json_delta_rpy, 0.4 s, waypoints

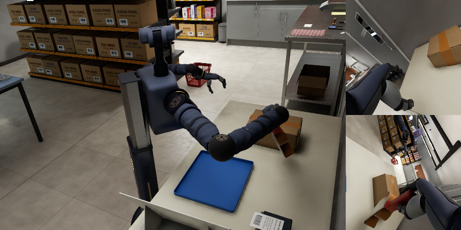R 480 -314 1048, 51 23 -83, 3 96 28, 16, tips 14 31 124, 23 62 125, 5 62 125, -10 43 56, -22 41 51. L 479 267 982, 33 -9 -94, -91 25 -34, 70, tips 15 -5 124, 21 -90 125, 4 -90 125, -13 -90 122, -28 -92 108. Base. Camera -271 -1284 1786, 23 84 -49, 95 -31 -9

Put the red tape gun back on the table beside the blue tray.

{"right": {"position": {"x": 14.5, "y": -48.0, "z": -14.9}, "rotation": {"roll": -6.7, "pitch": -5.7, "yaw": 26.4}, "grip": 0.01, "thumb": {"thumb_x": 3.0, "thumb_y": 30.8, "thumb_z": -12.9}, "index": {"index_x": -2.3, "index_y": -17.2, "index_z": -6.7}, "middle": {"middle_x": -0.3, "middle_y": -17.4, "middle_z": -9.8}, "ring": {"ring_x": 0.0, "ring_y": 0.2, "ring_z": -0.4}, "little": {"little_x": 0.7, "little_y": -0.8, "little_z": 0.7}}, "left": {"position": {"x": -0.3, "y": 0.4, "z": -0.1}, "thumb": {"thumb_x": 0.6, "thumb_y": -0.5, "thumb_z": 0.8}, "index": {"index_x": -0.4, "index_y": 0.3, "index_z": -0.2}, "middle": {"middle_x": 0.4, "middle_y": 0.2, "middle_z": -0.3}, "ring": {"ring_x": 0.4, "ring_y": 0.9, "ring_z": -0.3}, "little": {"little_x": 0.0, "little_y": -0.2, "little_z": 0.4}}}
